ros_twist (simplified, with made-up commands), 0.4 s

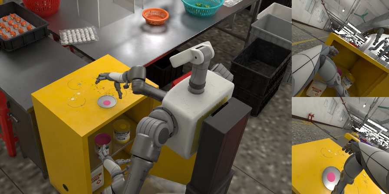R 594 -1 539, 25 18 -95, 94 20 29, 104, tips 7 -25 126, 25 128 125, 7 128 125, -11 128 122. L 358 153 345, 40 -86 -30, -91 -37 -17, 104, tips 7 25 126, 24 -127 125, 6 -127 126, -11 -127 122. Camera -510 966 1797, 49 -57 -66, -73 -68 5

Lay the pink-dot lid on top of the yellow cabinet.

right_twist: {linear: {x: -0.021, y: 0.001, z: 0.031}, angular: {x: -0.01, y: -0.12, z: -0.09}}
right_gripper: {position: 0.104}
right_thumb: {thumb_x: 0.000, thumb_y: 0.000, thumb_z: 0.000}
right_index: {index_x: 0.000, index_y: 0.000, index_z: 0.000}
right_middle: {middle_x: 0.000, middle_y: 0.000, middle_z: 0.000}
right_ring: {ring_x: 0.000, ring_y: 0.000, ring_z: 0.000}
left_twist: {linear: {x: 0.000, y: 0.000, z: 0.000}, angular: {x: 0.00, y: 0.00, z: 0.00}}
left_gripper: {position: 0.104}
left_thumb: {thumb_x: 0.000, thumb_y: 0.000, thumb_z: 0.000}
left_index: {index_x: 0.000, index_y: 0.000, index_z: 0.000}
left_middle: {middle_x: 0.000, middle_y: 0.000, middle_z: 0.000}
left_ring: {ring_x: 0.000, ring_y: 0.000, ring_z: 0.000}
